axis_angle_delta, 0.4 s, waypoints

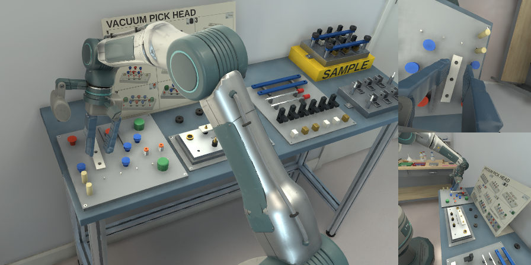R 592 188 48, -27 26 -93, 12 96 23, 30. Camera -151 403 824, 60 -44 -67, -51 -86 11

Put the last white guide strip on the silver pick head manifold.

position: 0.1 -0.4 -3.4; rotation: 0.42 0.87 -0.26 0.7
